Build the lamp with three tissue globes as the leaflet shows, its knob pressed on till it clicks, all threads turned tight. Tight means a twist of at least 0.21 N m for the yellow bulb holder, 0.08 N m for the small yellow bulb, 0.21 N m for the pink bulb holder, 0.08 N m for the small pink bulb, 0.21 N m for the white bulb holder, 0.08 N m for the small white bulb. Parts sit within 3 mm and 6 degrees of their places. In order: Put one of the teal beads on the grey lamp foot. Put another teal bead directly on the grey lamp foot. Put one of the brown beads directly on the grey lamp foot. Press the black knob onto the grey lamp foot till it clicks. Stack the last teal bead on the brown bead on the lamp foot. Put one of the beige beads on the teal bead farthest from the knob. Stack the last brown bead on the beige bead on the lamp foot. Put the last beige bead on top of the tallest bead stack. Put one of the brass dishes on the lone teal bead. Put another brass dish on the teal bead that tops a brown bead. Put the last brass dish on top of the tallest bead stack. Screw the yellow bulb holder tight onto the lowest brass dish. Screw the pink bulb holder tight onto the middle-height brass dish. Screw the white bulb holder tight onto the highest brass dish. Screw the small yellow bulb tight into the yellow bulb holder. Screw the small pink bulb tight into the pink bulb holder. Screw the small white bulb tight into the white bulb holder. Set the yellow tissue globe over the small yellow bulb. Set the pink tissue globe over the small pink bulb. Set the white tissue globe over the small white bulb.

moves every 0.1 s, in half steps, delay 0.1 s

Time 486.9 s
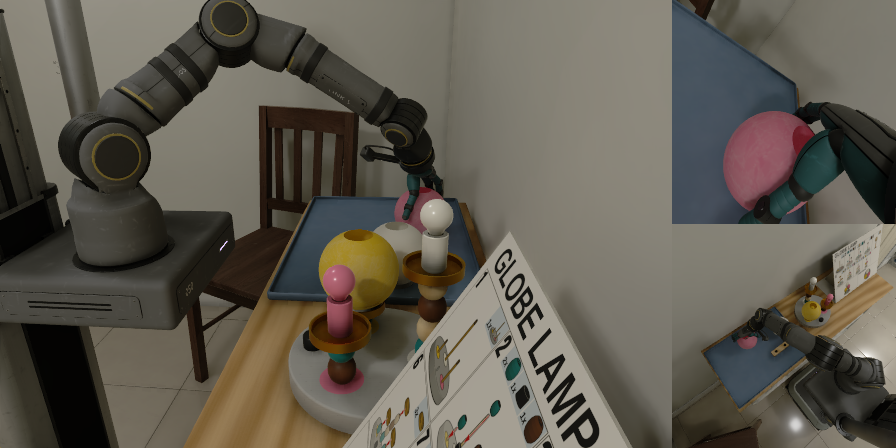C522 R538587479500600500555501583081t513475595i517602595m503603597e457502455

hold
Rt500503502i500499501m500498502
Rt500505503i500497503m500495504
hold
Ri500495503m500494503
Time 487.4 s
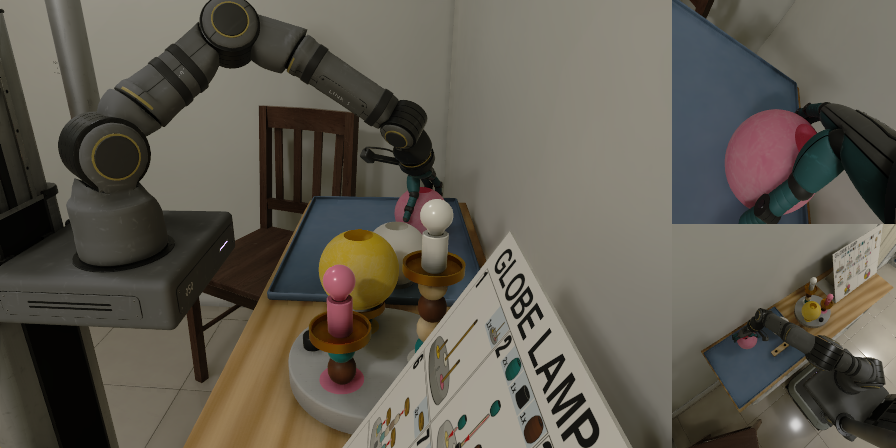C522 R538587478500600499555500583081t513478597i517601597m503600599e457502455

Rt500502501i500494504m500494503
Ri501494503m500495503
Rt500502501i501499501m500496503
Rt500498499i500501499m500495503
